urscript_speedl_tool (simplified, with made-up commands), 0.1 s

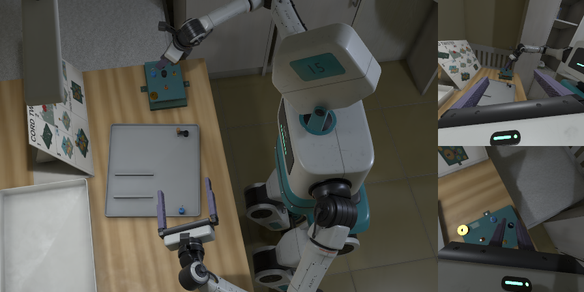R -112 1741 1318, -41 89 18, 40 0 92, 28. L -19 1555 741, -12 10 99, 93 -33 15, 128. Base. Camera 1814, 4 87 49, 100 -5 0

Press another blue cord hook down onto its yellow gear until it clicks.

right: speedl(in_tool([0.008, 0.002, -0.013, 0.20, -0.37, -0.47]), a=5)
right: rq_move(199)
left: speedl(in_tool([0.000, 0.000, 0.000, 0.00, 0.00, 0.00]), a=5)
left: rq_move(0)
set_base([0.000, 0.000, 0.00])
